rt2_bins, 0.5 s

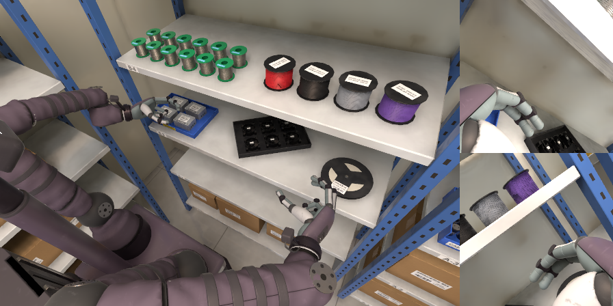R 360 -377 1160, 67 69 -27, 74 -67 10, 79, tips 15 -6 142, 24 88 141, 6 88 141, -9 32 70, -22 32 63. L 467 165 1116, 21 -94 -25, -97 -23 5, 76, tips 15 2 140, 24 -88 141, 6 -88 141, -9 -32 70, -22 -31 62. Camera 13 -450 1726, 50 40 -77, 52 -85 -10

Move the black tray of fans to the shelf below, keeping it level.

0 210 153 103 76 153 84 157 128 141 128 128 112 128 128 112 128 128 128 128 128 128 128 144 100 106 168 128 121 170 128 118 128 128 144 128 129 144 128 128 128 128 128 128 128
